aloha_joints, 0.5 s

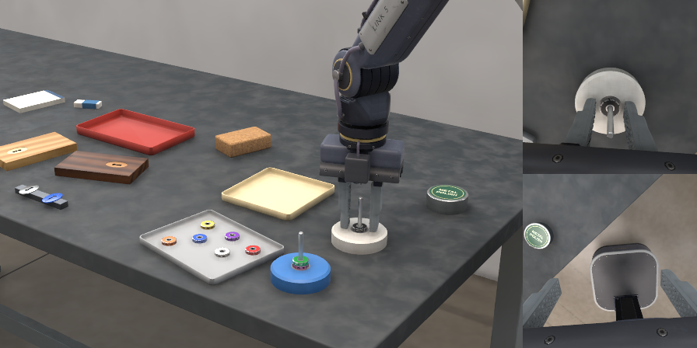R joints -49 42 -12 75 -8 76 41, 440 71 243, 0 0 -100, 0 -100 0, 110. L joints 27 28 -6 104 -23 39 -46, 396 420 34, 0 0 -100, -53 -85 0, 30. Torso joints 495. Camera -645 860 591, 88 -25 -40, -27 -96 -1
[0.463, 0.495, -0.097, 1.821, -0.404, 0.683, -0.808, 0.27, -0.848, 0.730, -0.217, 1.314, -0.132, 1.332, 0.714, 1.00, 0.495]

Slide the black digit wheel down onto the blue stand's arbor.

[0.455, 0.496, -0.103, 1.825, -0.413, 0.676, -0.797, 0.00, -0.848, 0.730, -0.217, 1.314, -0.132, 1.333, 0.714, 1.00, 0.495]
